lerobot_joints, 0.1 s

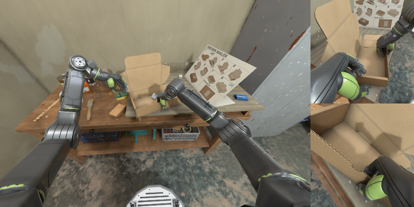R joints 57 21 -52 88 43 -82 25, 561 -63 99, -10 -5 -99, 90 41 -11, 0, tips 15 39 122, 20 52 124, 5 51 124, -12 50 121, -27 50 110. L joints 59 20 -12 71 70 -102 -6, 559 158 228, -33 -37 -87, -75 67 0, 27, tips 15 -26 124, 21 -68 125, 4 -68 125, -13 -68 121, -28 -70 109. Torso joints 379. Base. Head -2 44. Camera 106 -3 582, 72 -3 -70, -4 -100 0
{"right_j1.pos": 57.3, "right_j2.pos": 20.8, "right_j3.pos": -52.3, "right_j4.pos": 88.2, "right_j5.pos": 43.2, "right_j6.pos": -82.3, "right_j7.pos": 24.8, "right_grip.pos": 0, "right_thumb_x.pos": 15.5, "right_thumb_y.pos": 39.0, "right_thumb_z.pos": 122.4, "right_index_x.pos": 19.8, "right_index_y.pos": 51.5, "right_index_z.pos": 124.3, "right_middle_x.pos": 4.8, "right_middle_y.pos": 51.1, "right_middle_z.pos": 123.9, "right_ring_x.pos": -12.5, "right_ring_y.pos": 49.6, "right_ring_z.pos": 121.1, "right_little_x.pos": -27.3, "right_little_y.pos": 50.4, "right_little_z.pos": 109.6, "left_j1.pos": 59.2, "left_j2.pos": 20.0, "left_j3.pos": -12.4, "left_j4.pos": 71.2, "left_j5.pos": 69.9, "left_j6.pos": -102.5, "left_j7.pos": -6.5, "left_grip.pos": 29, "left_thumb_x.pos": 15.2, "left_thumb_y.pos": -25.7, "left_thumb_z.pos": 124.2, "left_index_x.pos": 21.0, "left_index_y.pos": -68.1, "left_index_z.pos": 125.2, "left_middle_x.pos": 4.3, "left_middle_y.pos": -68.3, "left_middle_z.pos": 125.4, "left_ring_x.pos": -12.8, "left_ring_y.pos": -68.3, "left_ring_z.pos": 121.4, "left_little_x.pos": -27.9, "left_little_y.pos": -70.3, "left_little_z.pos": 109.1, "t1.pos": 379.1, "forward.pos": 0.0, "left.pos": 0.0, "turn_left.pos": 0.0, "pan.pos": -2.3, "tilt.pos": 44.1}

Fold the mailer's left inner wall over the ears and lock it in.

{"right_j1.pos": 56.0, "right_j2.pos": 20.7, "right_j3.pos": -52.9, "right_j4.pos": 87.3, "right_j5.pos": 42.5, "right_j6.pos": -80.9, "right_j7.pos": 24.6, "right_grip.pos": 0, "right_thumb_x.pos": 18.8, "right_thumb_y.pos": 67.0, "right_thumb_z.pos": 108.8, "right_index_x.pos": 19.6, "right_index_y.pos": 35.4, "right_index_z.pos": 116.4, "right_middle_x.pos": 4.9, "right_middle_y.pos": 44.1, "right_middle_z.pos": 120.2, "right_ring_x.pos": -11.7, "right_ring_y.pos": 45.7, "right_ring_z.pos": 119.3, "right_little_x.pos": -27.2, "right_little_y.pos": 50.4, "right_little_z.pos": 109.6, "left_j1.pos": 58.4, "left_j2.pos": 20.7, "left_j3.pos": -8.6, "left_j4.pos": 69.0, "left_j5.pos": 72.4, "left_j6.pos": -102.7, "left_j7.pos": -2.1, "left_grip.pos": 29, "left_thumb_x.pos": 15.3, "left_thumb_y.pos": -26.7, "left_thumb_z.pos": 123.4, "left_index_x.pos": 21.0, "left_index_y.pos": -68.2, "left_index_z.pos": 125.8, "left_middle_x.pos": 4.4, "left_middle_y.pos": -67.8, "left_middle_z.pos": 125.4, "left_ring_x.pos": -12.8, "left_ring_y.pos": -68.4, "left_ring_z.pos": 121.3, "left_little_x.pos": -27.8, "left_little_y.pos": -70.5, "left_little_z.pos": 109.1, "t1.pos": 378.9, "forward.pos": 0.0, "left.pos": 0.0, "turn_left.pos": 0.0, "pan.pos": -2.3, "tilt.pos": 44.1}
